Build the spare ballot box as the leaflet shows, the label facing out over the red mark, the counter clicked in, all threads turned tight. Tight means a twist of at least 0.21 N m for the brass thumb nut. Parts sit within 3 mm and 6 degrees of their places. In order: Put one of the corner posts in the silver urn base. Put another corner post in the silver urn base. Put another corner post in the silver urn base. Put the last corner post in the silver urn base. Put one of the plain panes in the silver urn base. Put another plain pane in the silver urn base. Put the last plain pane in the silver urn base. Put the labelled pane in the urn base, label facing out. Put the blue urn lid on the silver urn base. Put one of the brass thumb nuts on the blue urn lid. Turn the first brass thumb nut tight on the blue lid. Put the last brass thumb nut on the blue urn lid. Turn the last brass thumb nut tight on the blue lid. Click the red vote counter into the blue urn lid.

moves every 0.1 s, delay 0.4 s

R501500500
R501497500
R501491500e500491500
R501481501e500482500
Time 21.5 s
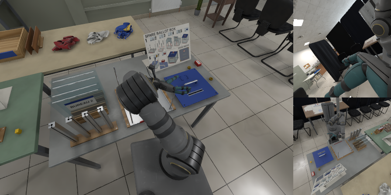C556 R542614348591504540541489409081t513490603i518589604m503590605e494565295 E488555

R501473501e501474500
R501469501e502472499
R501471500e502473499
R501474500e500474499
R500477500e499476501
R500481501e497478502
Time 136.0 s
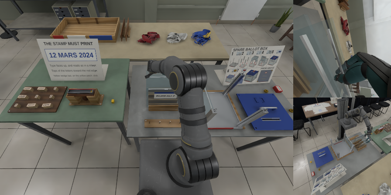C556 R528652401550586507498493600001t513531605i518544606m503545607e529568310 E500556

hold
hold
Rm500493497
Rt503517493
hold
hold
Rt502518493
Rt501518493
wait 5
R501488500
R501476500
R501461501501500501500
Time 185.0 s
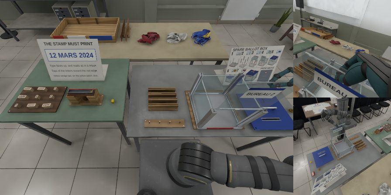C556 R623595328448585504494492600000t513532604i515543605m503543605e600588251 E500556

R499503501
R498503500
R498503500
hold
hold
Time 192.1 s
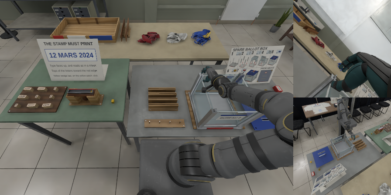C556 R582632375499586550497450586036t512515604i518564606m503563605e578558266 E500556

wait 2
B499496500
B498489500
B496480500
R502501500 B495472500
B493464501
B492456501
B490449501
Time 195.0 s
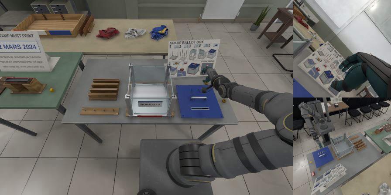C556 R582632375499586550497450586036t512515604i518564606m503563605e578559266 E500556

hold
hold
hold
hold
R500502500
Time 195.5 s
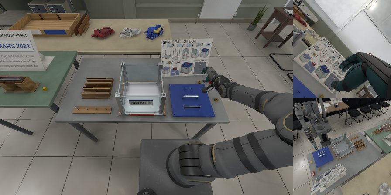C556 R582632375499586550497450586036t512515604i518564606m503563605e578559266 E500556

R500510500
R500522500
R500536501
R500547500500501500500
R500554500
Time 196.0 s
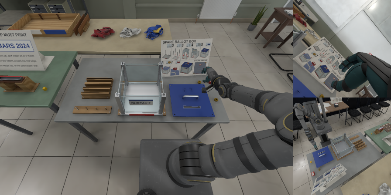C556 R582633375499586550497450586036t512515604i518564606m503563605e579558266 E500556

R500558499
R500559500499501500500
R500559499
R500556499499501500500
R500551499e517540516
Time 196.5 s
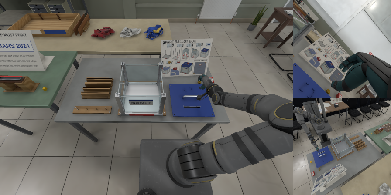C556 R582650374499586551498449586036t512515604i518564606m503563605e584564274 E500556

R500540500500501500500e513534512
R500530500
R500516500
hold
R500501500
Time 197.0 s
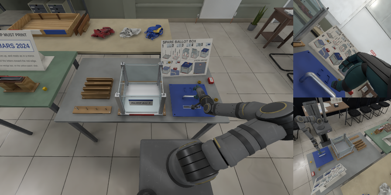C556 R582675374499587550499450587036t512515604i518564606m503563605e593581284 E500556

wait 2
R500507505
R500515510
R500522513
R499524514
R499523513
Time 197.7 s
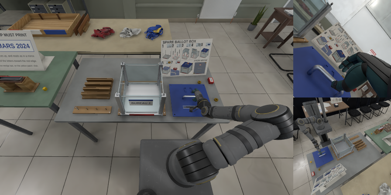C556 R582681374500587550499450587036t512515604i518564606m503563605e595588286 E500556

R499520512500501500500
R500513508
hold
hold
hold
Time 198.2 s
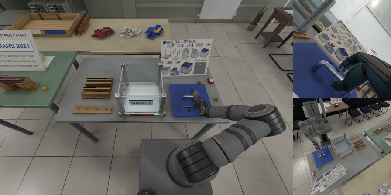C556 R582690379500587550499450587036t512515604i518564606m503563605e596597291 E500556

Rt500504500i500496500m500497500
Rt500506500i500494500m500495500
Ri500494500
Rt500505500i500494500m500495500
Rt500504500i500494500m500495500
Rt500504500i500494500m500495500
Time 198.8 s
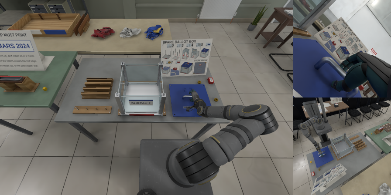C556 R582693381500587550500450587035t512515604i517563606m503563605e595600293 E500556

Rt500504500i500494500m500495500
Rt500504500i500494500m500495500
Rt500504500i500494500m500495500
Rt500505500i500493500m500495500
Rt500505500i500494499m500495500
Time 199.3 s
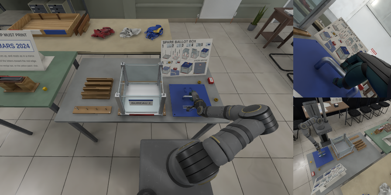C556 R582693381500587550500450587018t512523604i517553606m503555605e595600293 E500556

Rt500505500m500495500
Rt500505500i500497499m500495500
Rt500501500m501500500
Rt502516493i499488495m501496497
Rt504530483i498477488m501492494
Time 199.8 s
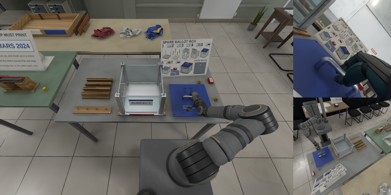C556 R582693381500586550500450586004t513529605i518545606m503547605e595600293 E500556

Rt506537475i497471482m501488493
Rt506534477m500491495
hold
hold
R500496499t506533478
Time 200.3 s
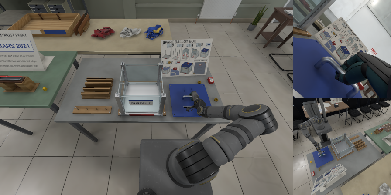C556 R582693381500587550500450587000t513535603i518543605m504541603e595600293 E500556

R500495499
hold
hold
hold
Rt507532478i497476486
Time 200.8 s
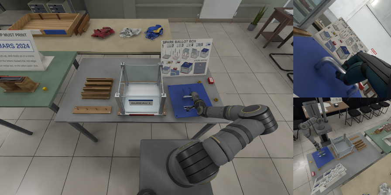C556 R582694381500586550500450586000t513536603i518542605m504538601e595601293 E500556

hold
hold
Rt507532479
hold
hold
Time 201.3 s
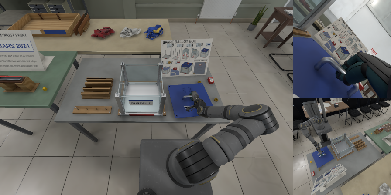C556 R582693381500586550500450586000t513536603i518542605m504538601e595600293 E500556

hold
hold
hold
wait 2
R500498499
hold
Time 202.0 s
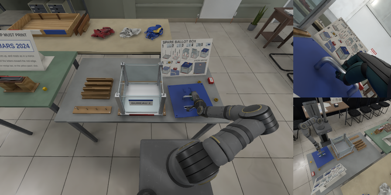C556 R582693381500586550500450586000t513536602i518542605m504538601e595600293 E500556

hold
R500496499
R499492499
R500486500
R500480500
R500473499
R499470499
R500471499
R500475500
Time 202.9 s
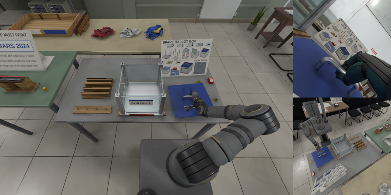C556 R582691380500586550500450586000t513536602i518542605m504538601e595599292 E500556

R500481500
R500487500
Re501497495
hold
R500497499
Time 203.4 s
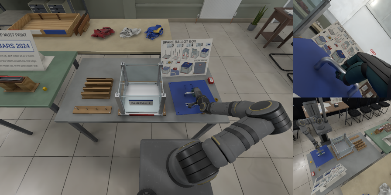C556 R582680380500586550500450586000t513536602i518542605m504538601e594589290 E500556

hold
hold
hold
hold
R500499500
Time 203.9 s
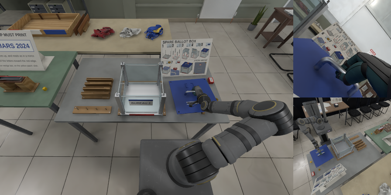C556 R582677380500586550500450586000t513536602i518542605m504538601e594587288 E500556

R500500500
hold
hold
hold
R500496500
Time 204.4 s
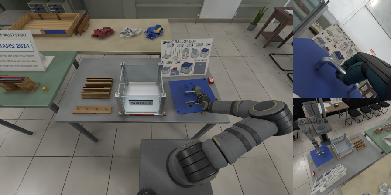C556 R582677380500586550500450586000t513536602i518542605m504538601e594587288 E500556

R500494500
R499490500
R499486499
R499480499500501500500
R500474499
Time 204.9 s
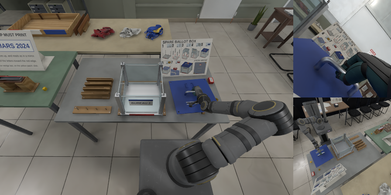C556 R582678380500586550500450586000t513536602i518542605m504538601e594587289 E500556

R500466500500502500500
R500460500501502501500
R500454500501502501500
R499449499501502501500
R497446499501502500500
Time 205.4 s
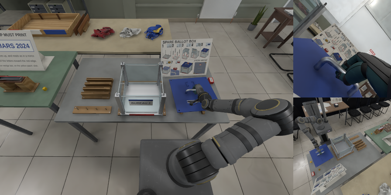C556 R582672380500586550501450586000t513536602i518542605m504538601e592582287 E500556

R494446500501502500500
R491449500501502501500
R487452501501502501500
R482458501501502501500
R477464502e470479492
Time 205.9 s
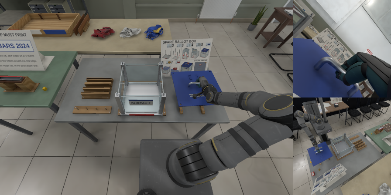C556 R581652380501586551504449586000t513536602i518542605m504538601e584568281 E500556

R470472502e470482496
R466478502500501500500e469485499
R461485502e467487503
R459489502e469490504
R457493503e471493506
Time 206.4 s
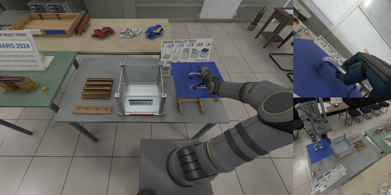C556 R575633381502585553507447585000t513536602i518542605m504538601e571555275 E500556

R456495503
R455497503
R456498502
R456498502
R456498502
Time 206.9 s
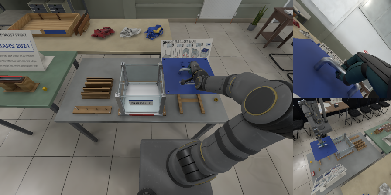C556 R559627382502585553508447585000t513536602i518542605m504538601e558550275 E500556

R454498503
R453498503
R451498503
R450498503500500501500
R449498503
